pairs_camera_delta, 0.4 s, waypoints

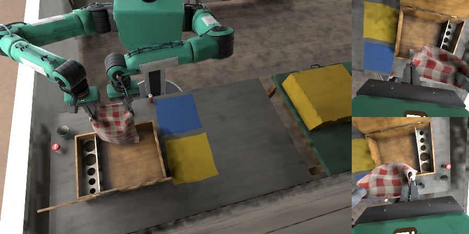R -335 -17 804, -2 57 82, -97 20 -16, 4. L -195 -43 829, -1 57 82, -97 20 -15, 2. Base. Camera 1092, 6 -46 -89

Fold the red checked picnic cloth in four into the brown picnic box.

R: position x=+10 y=+67 z=+18 rotation rx=-0.2 ry=-0.1 rz=+0.0 grip=-1 | L: position x=+11 y=+67 z=+18 grip=+1 | base forward=+0 left=+0 turn_left=+0.0
